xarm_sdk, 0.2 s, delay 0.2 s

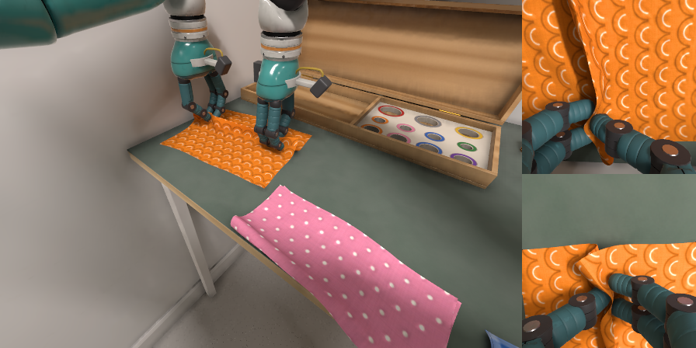R 558 49 22, 1 -1 -100, -92 40 -1, 0, tips 0 -8 146, 12 8 147, -12 8 147. L 602 210 31, 0 1 -100, -87 49 1, 0, tips 0 -7 142, 12 -19 145, -12 -18 145. Base. Head 10 42. Camera 190 15 263, 73 13 -67, 18 -98 0
right.set_servo_cartesian([557.9, 48.8, 22.1, -179.4, -0.5, -113.5])
right.set_gripper_position(0)
right.move_thumb(0.0, -7.6, 145.7)
right.move_index(11.5, 7.8, 146.8)
right.move_middle(-11.5, 8.0, 147.1)
left.set_servo_cartesian([601.5, 210.3, 30.7, 179.4, 0.5, -119.3])
left.set_gripper_position(0)
left.move_thumb(0.0, -6.6, 141.5)
left.move_index(11.5, -19.3, 145.1)
left.move_middle(-11.5, -18.4, 145.2)
base.move(0.0, 0.0, 0.0)
head.move(10.1, 42.0)

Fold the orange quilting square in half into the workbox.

right.set_servo_cartesian([558.1, 48.8, 22.4, -179.4, -0.5, -113.5])
right.set_gripper_position(1)
right.move_thumb(0.0, -2.9, 144.7)
right.move_index(11.5, 1.0, 146.6)
right.move_middle(-11.5, 0.6, 146.1)
left.set_gripper_position(1)
left.move_thumb(0.0, -9.4, 140.0)
left.move_index(11.5, -15.5, 144.1)
left.move_middle(-11.5, -15.1, 144.2)
base.move(0.1, 0.0, 0.0)
